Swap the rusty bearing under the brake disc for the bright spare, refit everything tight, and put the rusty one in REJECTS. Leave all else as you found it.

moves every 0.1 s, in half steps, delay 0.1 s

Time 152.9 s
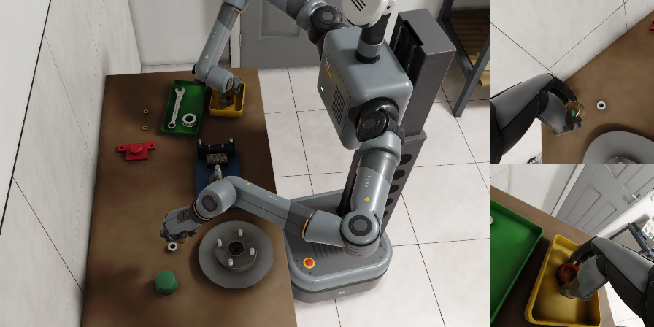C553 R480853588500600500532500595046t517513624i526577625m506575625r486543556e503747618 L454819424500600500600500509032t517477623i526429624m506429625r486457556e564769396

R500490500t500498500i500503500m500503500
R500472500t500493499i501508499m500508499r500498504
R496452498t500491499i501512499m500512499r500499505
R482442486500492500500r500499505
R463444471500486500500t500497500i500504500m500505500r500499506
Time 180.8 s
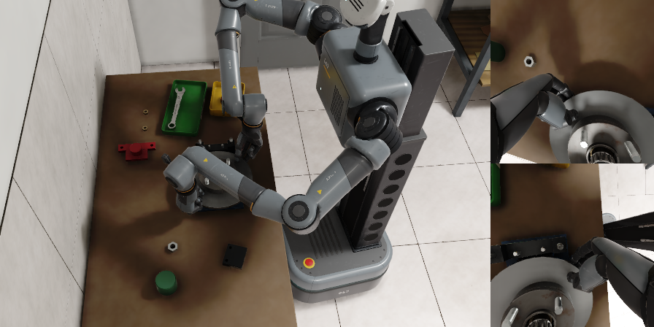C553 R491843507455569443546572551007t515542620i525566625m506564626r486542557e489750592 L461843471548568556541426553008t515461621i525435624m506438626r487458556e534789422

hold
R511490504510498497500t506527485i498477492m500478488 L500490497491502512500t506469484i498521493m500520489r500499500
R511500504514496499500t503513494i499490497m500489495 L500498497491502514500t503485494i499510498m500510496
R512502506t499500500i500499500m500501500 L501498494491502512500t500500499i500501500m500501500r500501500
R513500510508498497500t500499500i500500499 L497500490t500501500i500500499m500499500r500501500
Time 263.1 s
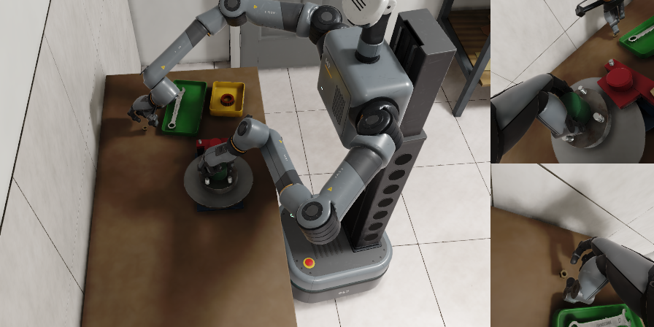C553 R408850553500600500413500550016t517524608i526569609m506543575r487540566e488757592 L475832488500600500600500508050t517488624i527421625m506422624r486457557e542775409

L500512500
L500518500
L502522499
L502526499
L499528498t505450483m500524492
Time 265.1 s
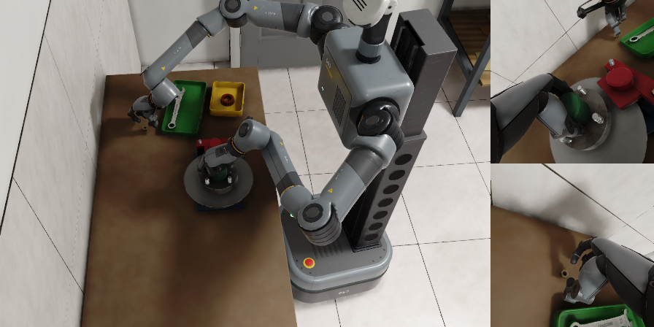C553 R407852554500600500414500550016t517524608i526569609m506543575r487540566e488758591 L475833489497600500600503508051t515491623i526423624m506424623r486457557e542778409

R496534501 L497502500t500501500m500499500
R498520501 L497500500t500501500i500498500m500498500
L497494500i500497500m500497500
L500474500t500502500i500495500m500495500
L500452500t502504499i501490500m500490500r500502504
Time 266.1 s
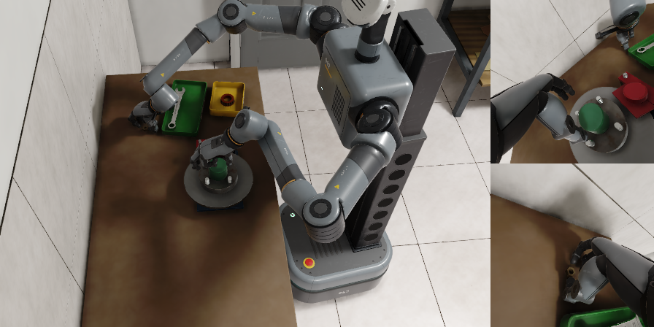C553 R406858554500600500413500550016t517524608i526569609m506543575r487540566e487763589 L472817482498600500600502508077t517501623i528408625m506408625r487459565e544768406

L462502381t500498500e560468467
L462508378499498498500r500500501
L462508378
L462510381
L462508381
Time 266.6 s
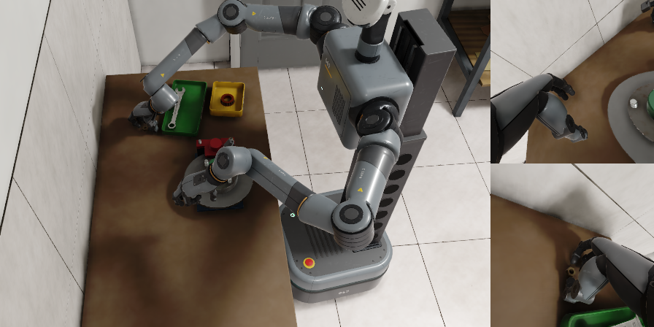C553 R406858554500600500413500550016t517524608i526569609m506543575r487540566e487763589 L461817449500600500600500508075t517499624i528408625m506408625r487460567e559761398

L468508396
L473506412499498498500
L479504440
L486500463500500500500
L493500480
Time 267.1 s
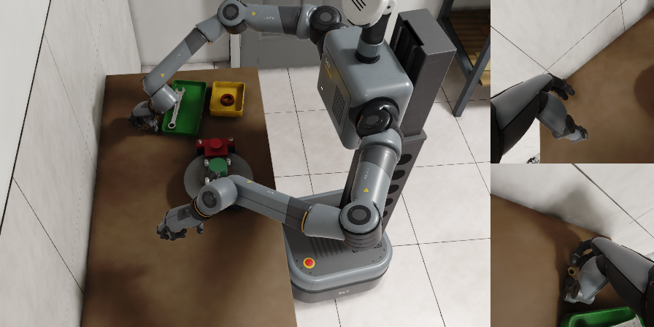C553 R406858554500600500413500550016t517524608i526569609m506543575r487540566e487763589 L454819425501600500600499509075t517499624i528408625m506408625r487460567e563759396

hold
hold
L501500502
hold
hold
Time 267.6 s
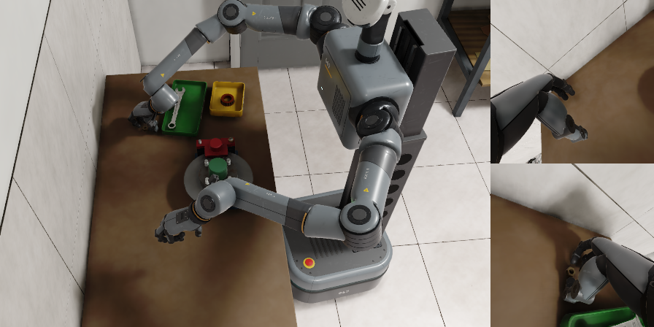C553 R406858554500600500413500550016t517524608i526569609m506543575r487540566e487763589 L453819424500600500600500509075t517499624i528408625m506408625r487460567e563759396

R499500498
hold
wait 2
R500502500t500505500i500495500
R502506499
Ri500495500
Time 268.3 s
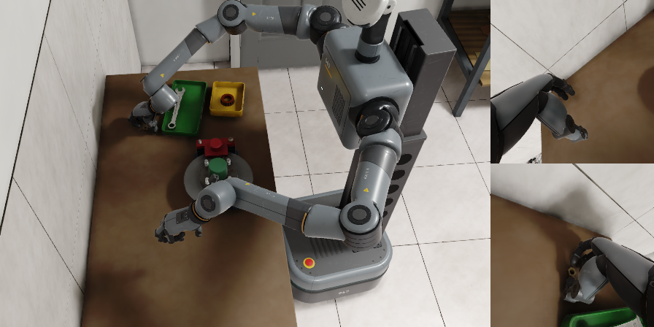C553 R406859554500600500413500550013t517526608i526567609m506543575r487540566e487763588 L453819424500600500600500509075t517499624i528408625m506408625r487460567e563759396

Ri500495500
Ri500495500
Rt500501500i500495500
Rt500502500i500496500
Rt500503500i500495500
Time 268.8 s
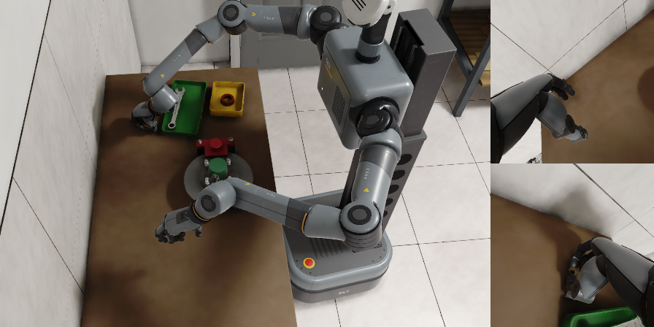C553 R406859554499600500413499550006t517529607i525560609m506543575r487540566e487763588 L453819424500600500600500509075t517499624i528408625m506408625r487460567e563759396

Rt500501499i500499499
Rt501504498i500496497m500500497r500500498
Rt501508497i499493496r500500497
Rm500500497
R500498500t501508498i499492497m500500497r500500497
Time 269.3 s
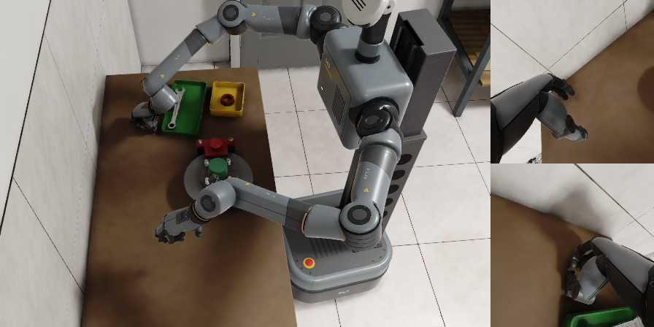C553 R406859554500600500413500550004t517530606i525559608m506543573r487540565e487764588 L453819424500600500600500509075t517499624i528408625m506408625r487460567e563759396

R500480500t501509497i499491496m500500497r500500497
R500456500t502509497m500500497
R503434498500504500500m500500497r500500497
R514426492500510500500
R542430476500516500500m500500497r500501497
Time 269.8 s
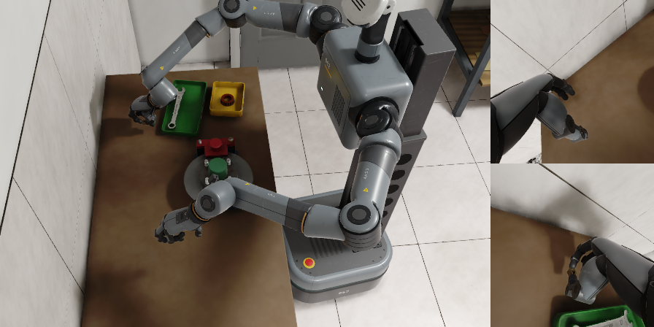C553 R407849553499600500415499552003t516531607i525558609m506544568r487540560e488758591 L453819424500600500600500509075t517499624i528408625m506408625r487460567e563759396

R572438455500522500500
R592448442502524499500m500500497r500501498
R598456437500524497500
R603460437500526497500
R601462438502526499500i499491495m500501499r500501499
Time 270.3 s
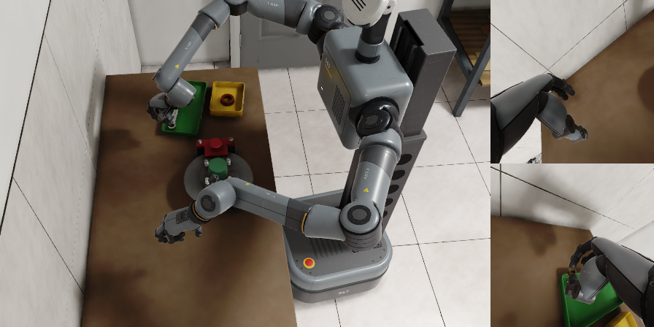C553 R428834540499600500427500568003t516531607i525558609m506544564r487542557e489747591 L453819424500600500600500509075t517499624i528408625m506408625r487460567e563759396

R603462437500524500500
R600462436500524500500
R595474440500526497500
R585492447500524497500
R553520467502518499500
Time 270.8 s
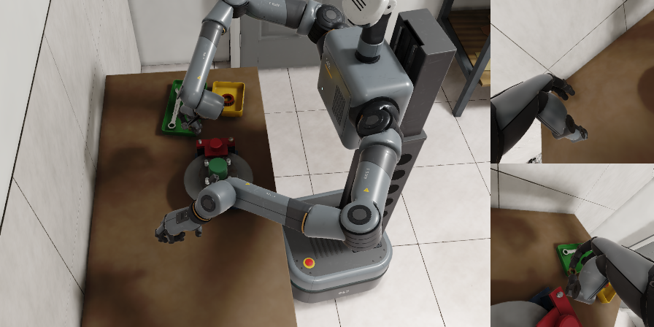C553 R455825524499600500445500583003t516531607i525558609m506544564r486543556e488742583 L453819424500600500600500509075t517499624i528408625m506408625r487460567e563759396

R522538486502512499500e493522468
R506538498e495518481
R502528499499502498500e498510494
R500514500
R500504500
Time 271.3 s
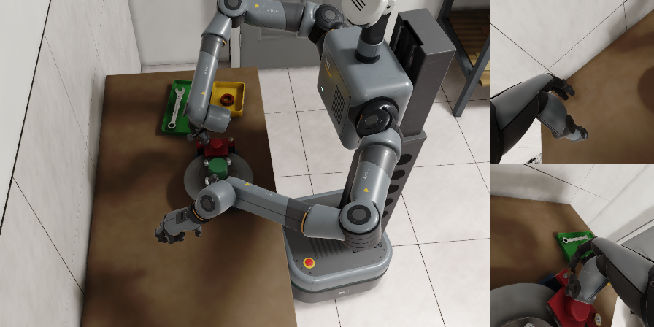C553 R460833521500600500451500587003t516531607i525558609m506545564r486543556e486746576 L453819424500600500600500509075t517499624i528408625m506408625r487460567e563759396

hold
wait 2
R501504502
R501508502
R502510499
R500510500
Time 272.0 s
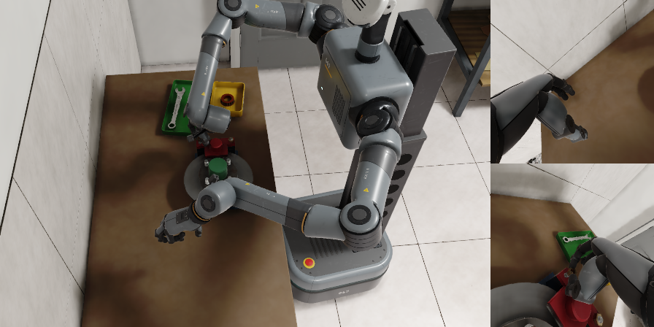C553 R460834521500600500451500587003t516531607i525558609m506545564r486543556e486747576 L453819424500600500600500509075t517499624i528408625m506408625r487460567e563759396

R500512500
R501512502
R501510502t503508498i499490494
R500500500
hold
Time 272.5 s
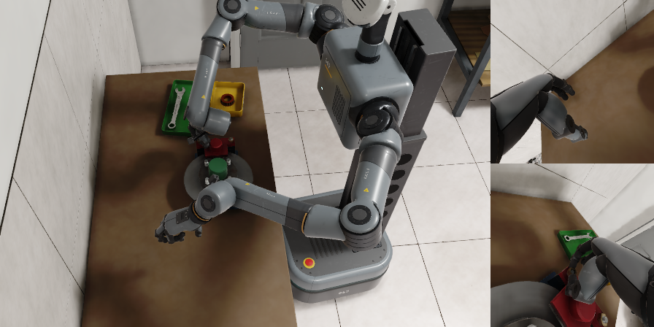C553 R460836521500600500451500587003t517531607i525558609m506545564r486543556e486748575 L453819424500600500600500509075t517499624i528408625m506408625r487460567e563759396

R500500500
hold
hold
hold
R502500499500538500500
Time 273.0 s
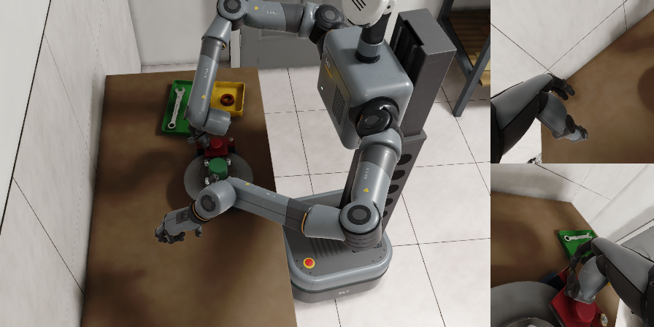C553 R460836521500600500451500587004t517530608i525558609m506545564r486543556e486748575 L453819424500600500600500509075t517499624i528408625m506408625r487460567e563759396

R503500498500576500500
R503502498500588500500
R503502498500582500500e499532478
R502502499500552500500
hold
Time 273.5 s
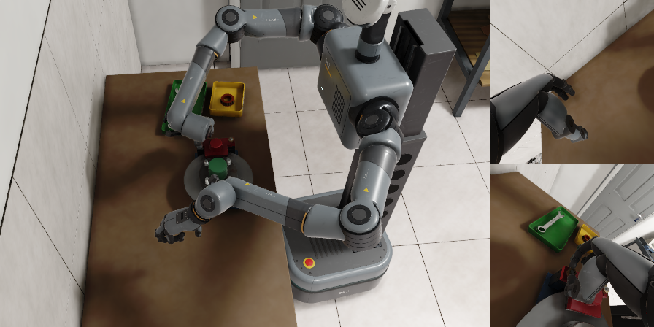C553 R460836520500600501514499599004t517530608i525558609m506545564r486543556e485755569 L453819424500600500600500509075t517499624i528408625m506408625r487460567e563759396

hold
hold
R500500500t501505498i500495497
R500498500t499500500i500499500
R500498500498500501500t500499500i500501500
R503498500t500498500i500502500
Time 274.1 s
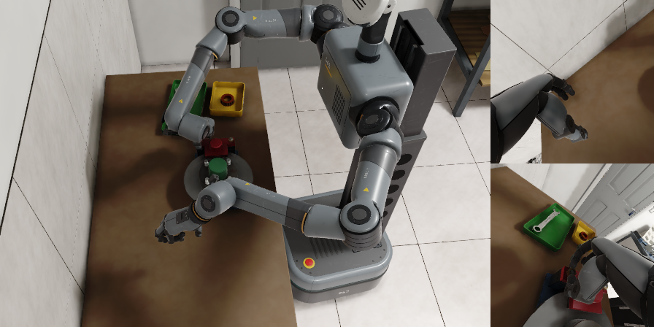C553 R460836520500600500517500599005t517529608i525558609m506545564r486543556e485756569 L453819424500600500600500509075t517499624i528408625m506408625r487460567e563759396

R512498509t500498500i500503500
R520500520t500497500i500503500
R507500522t500492501i501510500m500499504r500499504
R487502520t500488499i501513500m500499507r500498506
R476500518t501488498m500499509r500498508
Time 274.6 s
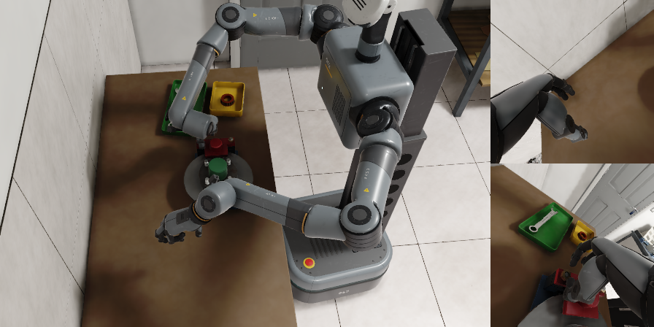C553 R463835523500600500517500599016t516522609i526566609m506544566r487542558e485755572 L453819424500600500600500509075t517499624i528408625m506408625r487460567e563759396

R473502518t502491498m500500506
R477502520t503495498m500501504r500500504
R485502524t503498498m500501502
R483500521t502500498m500500502
R479500509t501502497r500500501 L501498504
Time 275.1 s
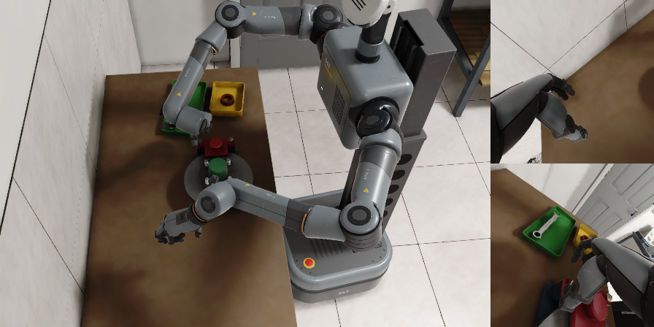C553 R458836527500600500517500599030t519512609i526574609m506544574r487541566e485755574 L453819423500600500600500509075t517499624i528408625m506408625r487460567e563759396

R495500461t499502498 L501498502
R516500419t499504499
R527498429t498503500
R526498462 L502502496
R522498486e500490487 Le503500498
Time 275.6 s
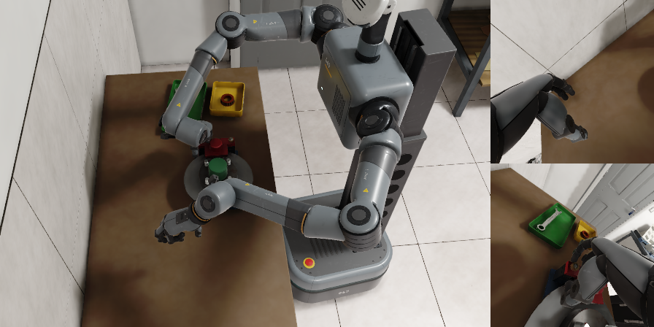C553 R459836515499600501517499599026t518517607i527577609m506543575r487540567e486757565 L453819423500600501600500509075t517499624i528408625m506408625r487460567e563759396

R525500486t500501500e502488486
R520500480i499494499e502490483
R515500476i499493499e503492480 L501500494
R515500481i499492498
R517500499i499493498
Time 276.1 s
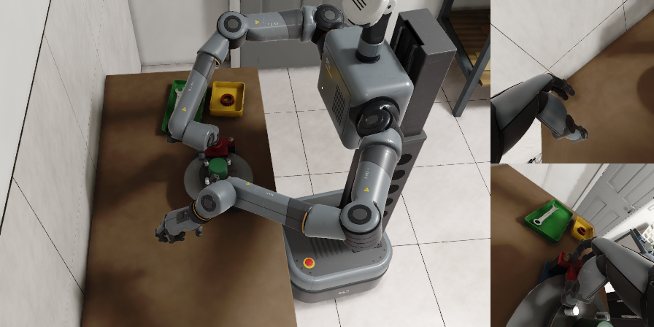C553 R464835511499600500517500598024t517518608i527575609m506543575r487540567e486755561 L454819424500600500600500509075t517499624i528408625m506408625r487460567e563759396

R504502545i500499500 L498498504
R486504581t497499500i500502501 L500498503
R477502568i500503501
R475500537
R477500515
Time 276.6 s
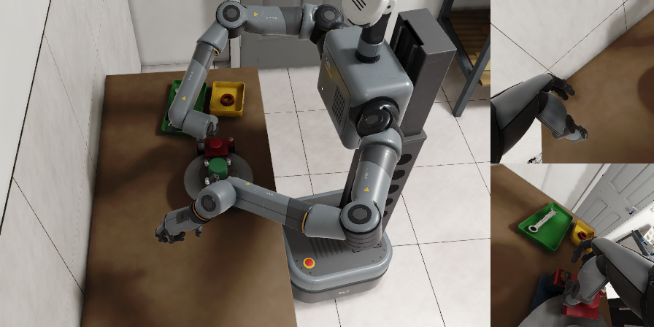C553 R462836523500600499517501599023t516518608i526573609m506543575r487540567e485752571 L453819424500600500600500509075t517499624i528408625m506408625r487460567e563759396

R477500515t502501500
R479502521t504501499
R482502529t505502499 L498500507
R477504530t506504498
R472506519 L498498507
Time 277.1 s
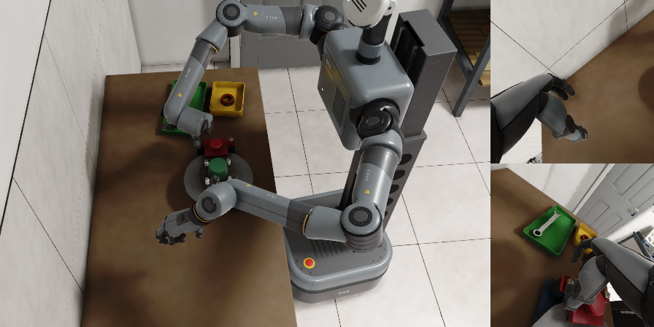C553 R458835525500600499516501599029t514513610i526574609m506543575r487540567e485752572 L454819423500600501600500509075t517499624i528408625m506408625r487460567e563760396

R490506477t505508496 L496498508
R517500427t500502499
R530496427t498499500 L504500492
R529496455t497498501
R523498480 L505500496
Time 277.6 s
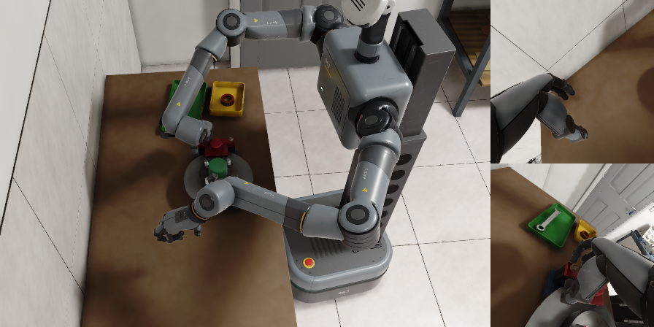C553 R459836516500600500517500598023t519519607i527575609m506543575r487540567e486754564 L453819424500600500600500509075t517499624i528408625m506408625r487460567e562760396

R523502485
R518502481i500494499
R513502477i499493499
R517502479
R518502497i499493498
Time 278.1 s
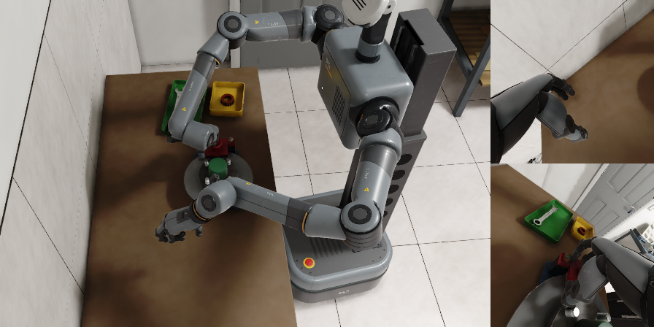C553 R464835512499600500517500598025t517518607i527575609m506543575r487540567e486755561 L454819424500600500600500509075t517499624i528408625m506408625r487460567e563759396

R506504544i500498499
R488504583i500501500 L498498504
R476502571i500503501
R474500538 L498498504
R477500515
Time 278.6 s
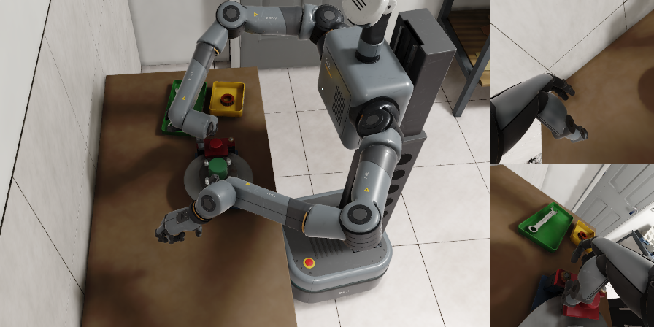C553 R462836524500600499517501599024t516518608i526573609m506543575r487540567e485753571 L453819424500600500600500509075t517499624i528408625m506408625r487460567e563760396

R477502515
R480502523t504502499
R483504528
R476504528t505504499
R473506518t505506497 L498500507
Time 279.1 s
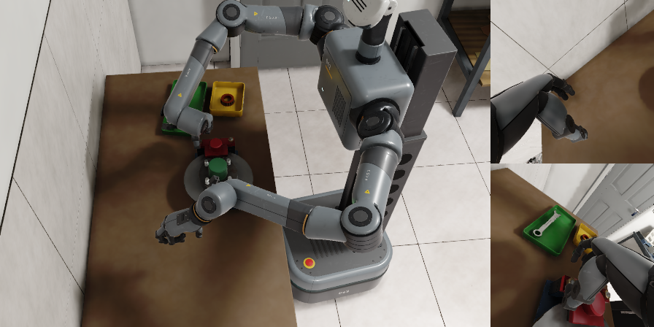C553 R458835525500600499516501599028t516514610i526574609m506543575r487540567e485752573 L454819423500600501600500509075t517499624i528408625m506408625r487460567e563760396

R494504472t502507497
R517498424t499502499
R530496427t498499501 L504500492
R527498457 L506500491
R523500480 L503498498
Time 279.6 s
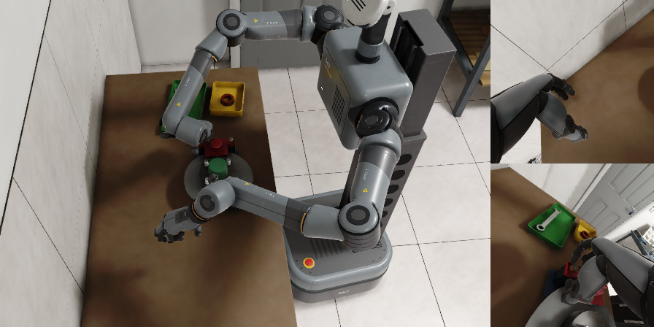C553 R459836516500600501517500598023t518520607i527576609m506543575r487540567e486755564 L453819424500600500600500509075t517499624i528408625m506408625r487460567e562760396

R522502486
R518502481i500494499
R513502477
R515500481i499492499
R519502498
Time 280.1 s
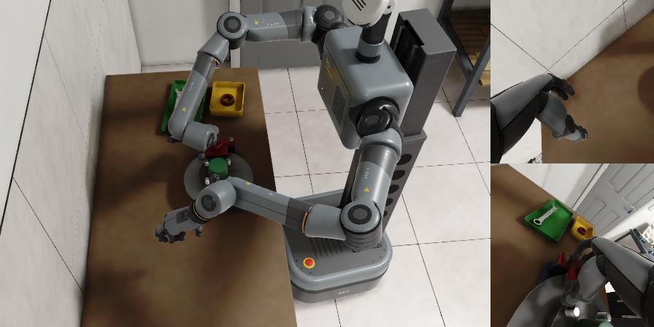C553 R464836512500600500517500598024t517518608i527576609m506544575r487540567e486755561 L454819424500600500600500509075t517499624i528408625m506408625r487460567e563759396

R506504544i500498500
R486506581t497499500i500502500 L499498506
R476504571t499499500 L501498504
R476500538 L498498504
R478500517
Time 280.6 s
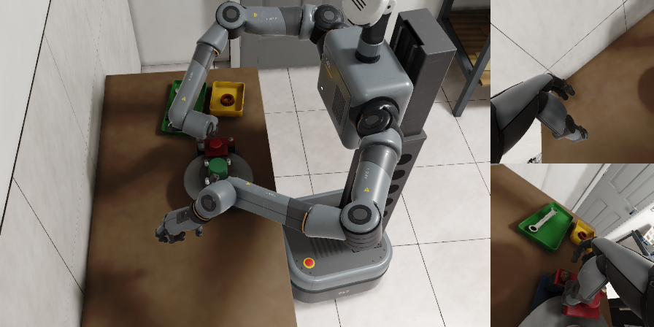C553 R462836524500600499517501599024t517518608i526573609m506543575r487540567e485753571 L453819424500600500600500509075t517499624i528408625m506408625r487460567e563760396

R475500517
R479502521t504502499
R483504528
R489506529t505504498 L498500507
Rt505506497
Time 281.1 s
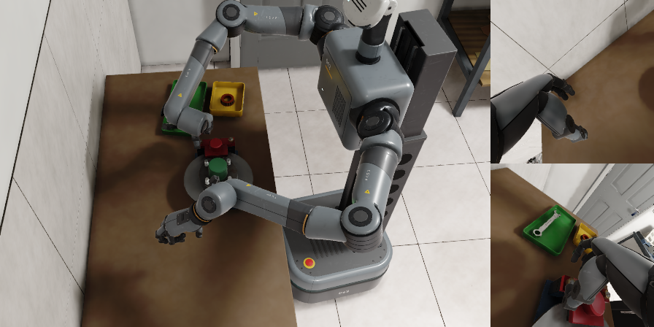C553 R459835525500600499516501599029t515513610i526574609m506543575r487540567e485752573 L454819423500600501600500509075t517499624i528408625m506408625r487460567e563760396

Rt503508496
Rt500507497 L499496506
Rt499504498 L503496500
R501500494t498502499 L505500494
R490500493t497501500 L504502492
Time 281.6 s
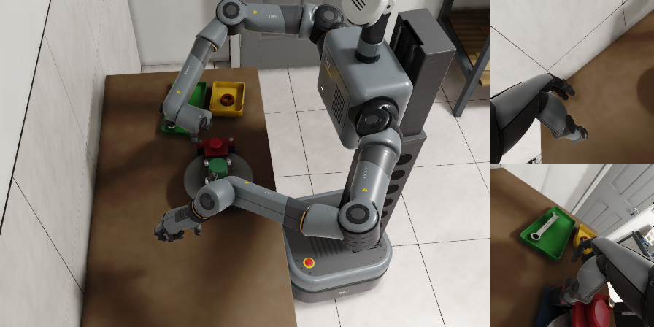C553 R458836529500600500518500598020t521522605i526574609m506543575r487540567e486753575 L453819425500600500600500508075t517499624i528408625m506408625r487460567e562760396

R483500491t497499501
R494500456t498497502
R516498422t499497502e502508430
R527498434 L502500499
R527498467 L502500499
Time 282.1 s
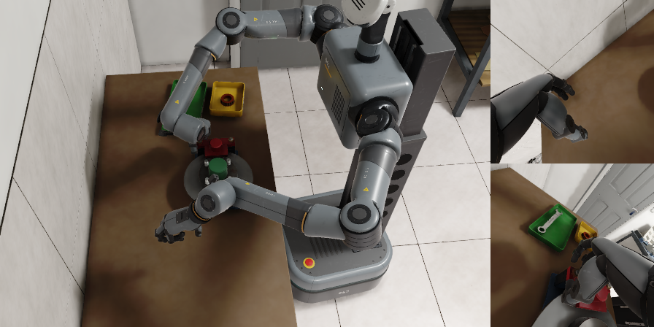C553 R458836517500600500517500599022t517520607i526574609m506543575r487540567e486754566 L453819424500600500600500509075t517499624i528408625m506408625r487460567e563760396

R523500487t500499500 L498500504
R523500487 L498498507
R518500481i500494499
R513500477
R515500481i499493499
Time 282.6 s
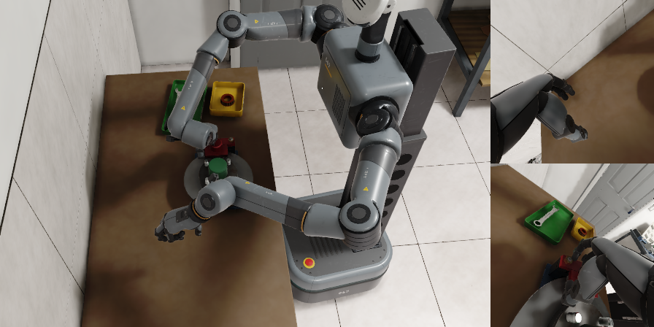C553 R464836513500600500517500598026t517519607i527578609m506543575r487540567e486755562 L453819424500600500600500509075t517499624i528408625m506408625r487460567e563760396

R518502497i499493499
R504506542i500498500
R488506580i500501500
R476504571i500503500m500501501
R475502537
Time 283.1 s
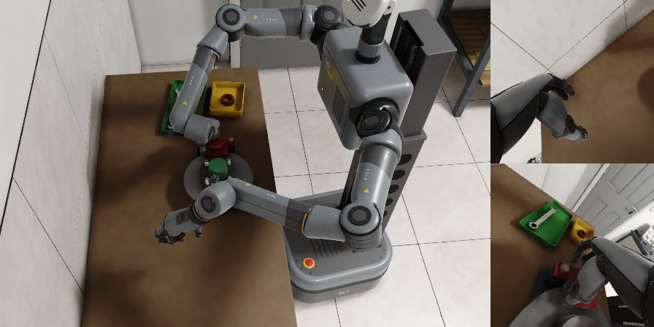C553 R464836522500600500517500599022t518519607i526572608m506543575r487540567e485753568 L453819424500600500600500509075t517499624i528408625m506408625r487460567e563760396

R477500515
R475500517
R480502523
R482502529t504502499
R477504530t505504499 L498498507
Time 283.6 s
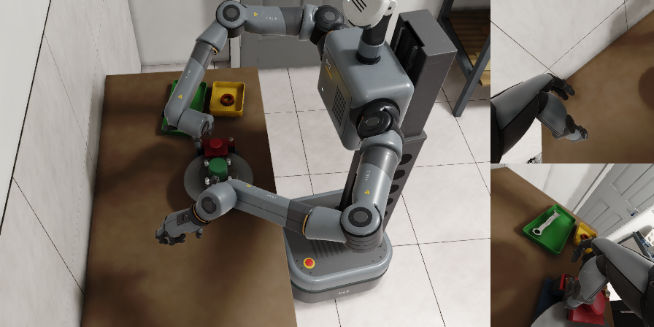C553 R459836524500600499516501599027t514516608i526574608m506544575r487540567e485752572 L454819423500600501600500509075t517499624i528408625m506408625r487460567e563760396

R472506519t506506498 L498498507
R492504473502502499500t502507497 L498498507
R517498424t499502499
R530496424t498499500 L504500492
R528498458 L506502488
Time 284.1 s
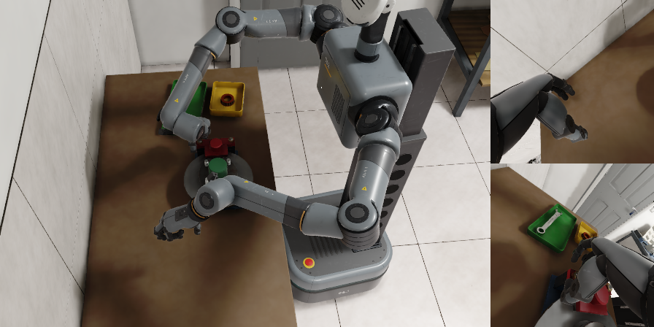C553 R458836518500600500518500598022t519520607i526574608m506544575r487540567e486754566 L452819425500600500600500508075t517499624i528408625m506408625r487460567e562760396

R522500483
R522502486497498500500
R515504481i500495500
R512504476i500494500
R517502479i499492500
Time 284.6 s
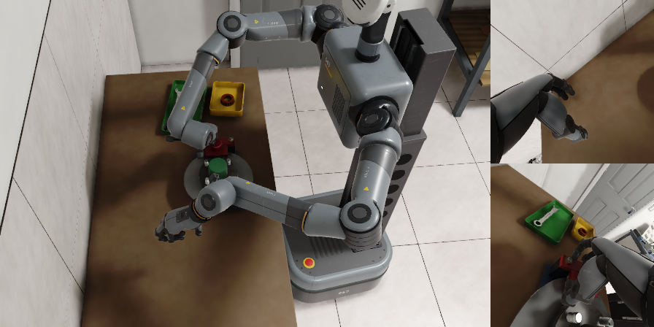C553 R463836513500600500517500598027t518519607i527580609m506544575r487540567e486755562 L453819424500600500600500509075t517499624i528408625m506408625r487460567e563760396

R519502495i499491499
R506506544i500497499m500499500 L498500501
R489508581i500501500 L498498504
R476506571i500503500
R474502538 L499498506
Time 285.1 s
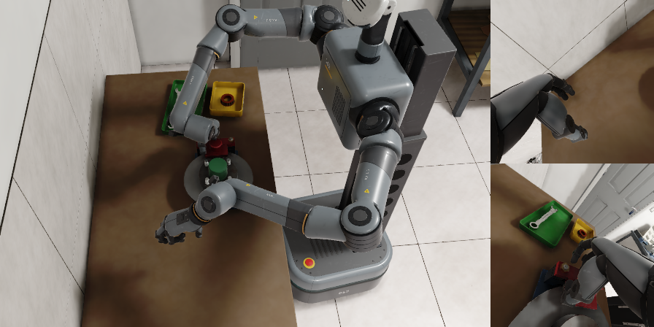C553 R464836521500600500517500599022t518519607i526572609m506543575r487540567e485753568 L453819423500600500600500509075t517499624i528408625m506408625r487460567e563760396

R476500518
R476500518
R480502523
R482504529t503502499
R477506530t504504498 L498500507
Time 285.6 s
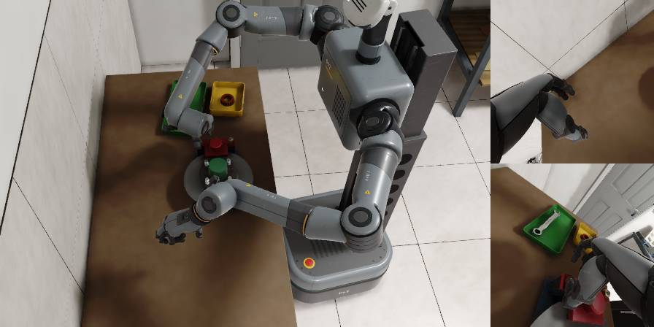C553 R459836524500600499515501599027t514515609i526574609m506543575r487540567e485753572 L454819423500600501600500509075t517499624i528408625m506408625r487460567e563760396

R473506521503504500500 L496500505
R496504475t503507497
R520498424t500502499
R528498425t499499500 L505500494
R526498455501498502500t498498501 L506500491
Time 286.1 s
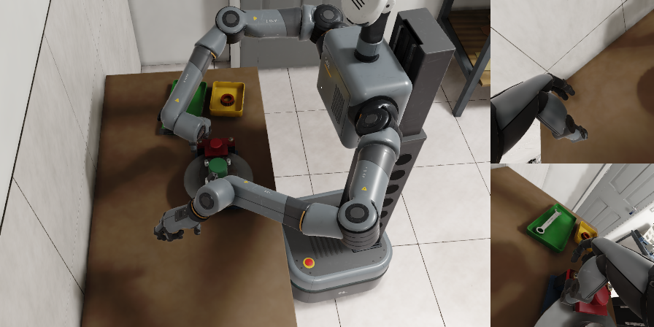C553 R458836518500600500518500598022t519520607i526574609m506543575r487540567e486755567 L452819425500600500600500508075t517499624i528408625m506408625r487460567e562760396

R520500480 L503500498
R520502487
R517502482i500494500 L500500500
R515502476
R518502481i499492499
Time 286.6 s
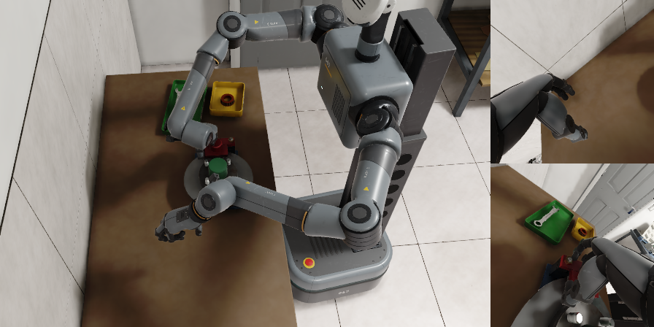C553 R463836513499600501517500598027t517518608i527579610m506543575r487540567e486755562 L453819424500600500600500509075t517499624i528408625m506408625r487460567e563760396

R519504495i499491498
R499508538i500498499 L498500501
R477508575499500498500i500502500 L498500504
R472506572m500501501
R480502543 L498498504
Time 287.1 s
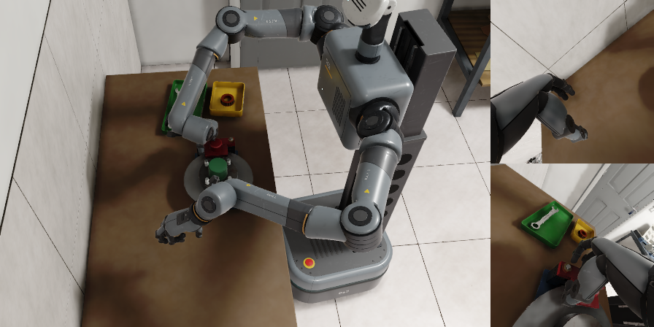C553 R462837521500600500517500599023t517518608i526573608m506543575r487540567e485754567 L454819423500600500600500509075t517499624i528408625m506408625r487460567e563760396

R483500521
R481502517
R481502522t502502499 L500500503
R485504527t503503499
R481504525 L498498507
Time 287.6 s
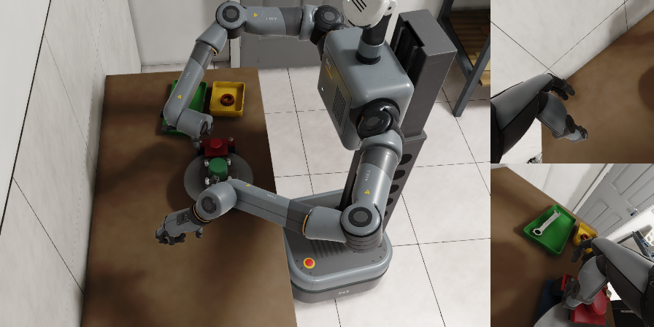C553 R458836524500600499516501599027t516515609i526574609m506544575r487540567e485753572 L454819423500600501600500509075t517499624i528408625m506408625r487460567e563760396

R480504513t501506497
R500498464
R523496422t499500500
R528498431 L502502493
R524500462 L504502492
